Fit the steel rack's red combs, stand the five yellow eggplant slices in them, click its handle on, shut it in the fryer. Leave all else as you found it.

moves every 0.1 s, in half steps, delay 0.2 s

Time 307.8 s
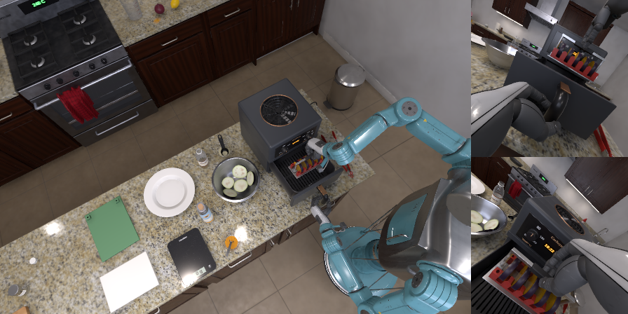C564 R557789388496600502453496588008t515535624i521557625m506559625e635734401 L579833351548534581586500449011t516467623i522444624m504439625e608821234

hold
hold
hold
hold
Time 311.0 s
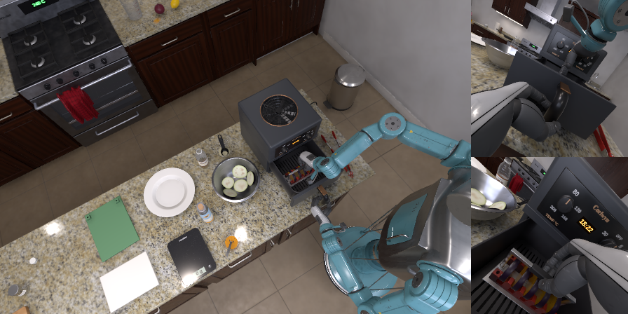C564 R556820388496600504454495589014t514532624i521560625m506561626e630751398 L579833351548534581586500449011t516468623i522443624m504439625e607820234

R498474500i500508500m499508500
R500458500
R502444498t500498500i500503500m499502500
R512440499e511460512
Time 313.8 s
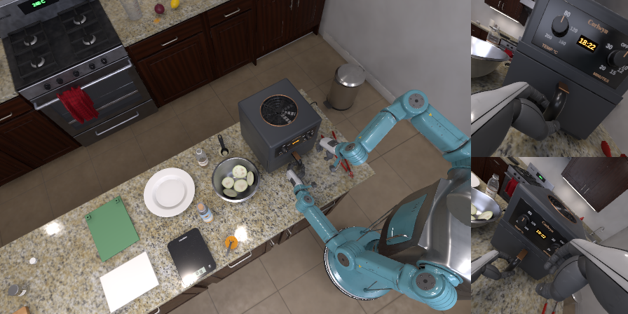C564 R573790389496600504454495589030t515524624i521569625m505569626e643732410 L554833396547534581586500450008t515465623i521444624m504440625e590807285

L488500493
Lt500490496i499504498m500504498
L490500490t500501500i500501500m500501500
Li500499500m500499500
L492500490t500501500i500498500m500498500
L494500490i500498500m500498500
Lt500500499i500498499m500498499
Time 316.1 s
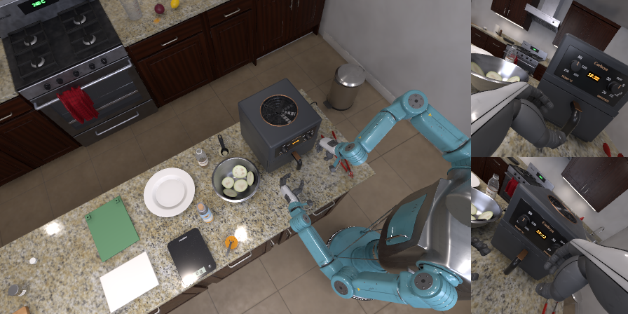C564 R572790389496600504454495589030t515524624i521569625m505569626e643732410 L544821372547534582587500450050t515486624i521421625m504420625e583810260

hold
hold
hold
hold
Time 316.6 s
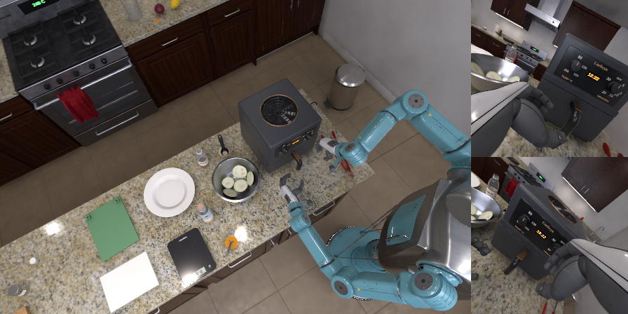C564 R572790389496600504454495589030t515524624i521569625m505569626e643732410 L544821372547534582587500450050t515486624i521421625m504420625e583810260

done
